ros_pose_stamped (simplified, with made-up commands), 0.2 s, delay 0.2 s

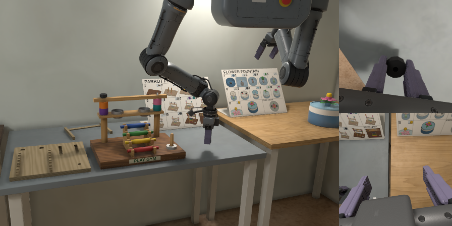R 408 -257 435, 47 17 -87, 34 -94 0, 94. L 245 72 55, 1 0 -100, 93 -37 1, 31. Base. Camera -1194 557 615, 94 -19 -28, -19 -98 3
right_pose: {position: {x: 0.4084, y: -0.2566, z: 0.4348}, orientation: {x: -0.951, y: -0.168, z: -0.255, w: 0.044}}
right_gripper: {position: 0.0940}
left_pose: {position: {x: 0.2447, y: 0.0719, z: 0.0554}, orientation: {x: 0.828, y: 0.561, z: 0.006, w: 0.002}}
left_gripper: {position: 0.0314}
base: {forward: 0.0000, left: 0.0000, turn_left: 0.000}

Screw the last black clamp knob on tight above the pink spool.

right_pose: {position: {x: 0.4085, y: -0.2567, z: 0.4349}, orientation: {x: -0.951, y: -0.168, z: -0.255, w: 0.044}}
left_pose: {position: {x: 0.2300, y: 0.1115, z: 0.0857}, orientation: {x: 0.733, y: 0.680, z: 0.005, w: -0.001}}
left_gripper: {position: 0.0004}
